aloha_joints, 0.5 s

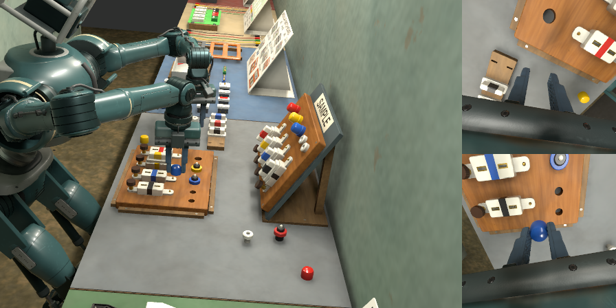R joints 119 37 -109 107 -68 83 140, 424 -142 917, 0 0 -100, 97 25 -1, 26. L joints 98 46 -85 113 99 -98 -1, 405 171 904, 0 0 -100, -93 -36 0, 30. Torso joints 260. Base. Camera 696 -1318 1595, -10 88 -46, 98 16 8
[1.709, 0.807, -1.481, 1.980, 1.735, -1.705, -0.009, 0.27, 2.079, 0.652, -1.908, 1.867, -1.190, 1.454, 2.437, 0.24, 0.260, 0.000, 0.000, 0.000]

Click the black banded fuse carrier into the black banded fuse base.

[1.691, 0.981, -1.545, 1.846, 1.670, -1.670, 0.710, 0.27, 1.942, 0.362, -1.891, 1.655, -1.236, 1.368, 2.388, 0.00, 0.260, 0.000, 0.000, 0.000]
